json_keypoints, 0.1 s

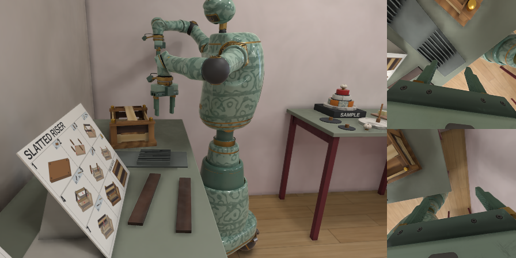R 361 -343 372, 0 -1 -100, -1 -100 1, 110. L 361 266 198, 1 0 -100, -86 -51 -1, 66. Base. Camera 431 1385 485, -17 -94 -31, -99 16 4
{"right": {"points": [361.9, -342.3, 491.7, 362.1, -278.3, 371.2, 360.8, -408.3, 372.3]}, "left": {"points": [359.9, 265.3, 318.5, 323.8, 243.5, 198.1, 398.0, 287.7, 198.8]}, "base": [0.0, 0.0, 0.000]}

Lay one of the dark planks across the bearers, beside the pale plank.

{"right": {"points": [361.8, -342.2, 491.8, 362.0, -278.2, 371.2, 360.7, -408.2, 372.3]}, "left": {"points": [358.7, 272.4, 318.1, 322.2, 251.2, 197.7, 397.1, 294.1, 198.4]}}
